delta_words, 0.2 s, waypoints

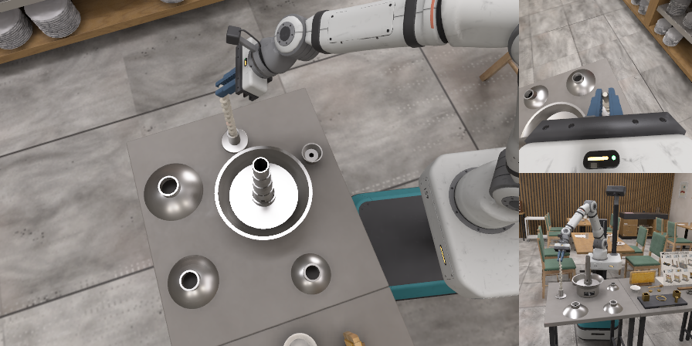R -108 706 440, -71 70 0, -1 0 100, 11. Camera 999, -3 95 32, 100 4 0

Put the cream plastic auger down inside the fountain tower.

R right 2 up 54 near 6 ccw 2 close 4
